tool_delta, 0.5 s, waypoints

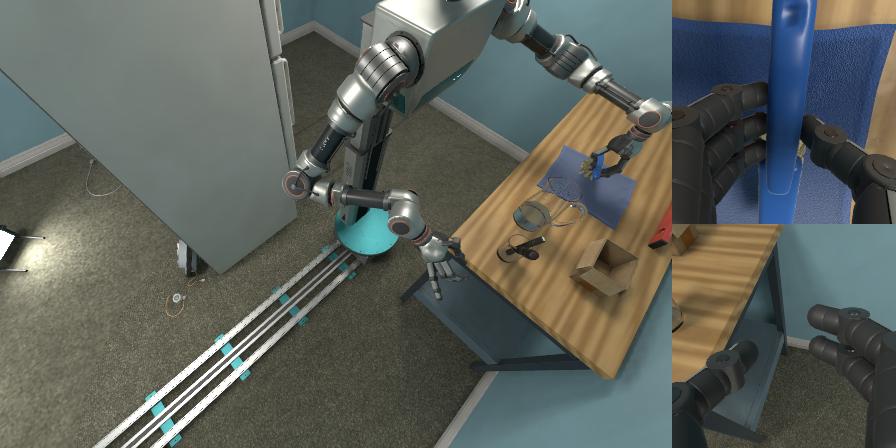R 379 757 269, 77 48 -42, -48 0 -88, 34, tips 0 -27 145, 23 24 146, 0 25 146, -23 102 129. L 1050 823 705, -12 98 -17, -74 3 67, 16, tips 0 17 145, 23 -17 146, 0 -17 147, -23 -17 147. Base. Camera 1855, 3 88 48, 100 -3 0

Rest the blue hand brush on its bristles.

R499500499500500500499t500500500i500500500m500500500r500500500 L487464494502498499485t500477489i500511496m500513495r500512495 B500500500
